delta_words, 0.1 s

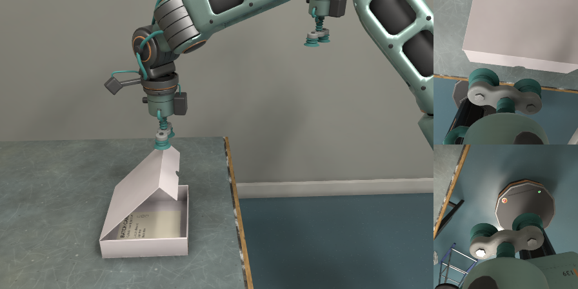R 220 221 875, 0 100 0, 67 0 74, 40. L -103 372 706, 1 100 0, 7 0 100, 40. Camera 614, 0 48 88, 100 0 0

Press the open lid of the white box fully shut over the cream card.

R right 0 L left 13 down 21 away 22 tipaway 1 ccw 5
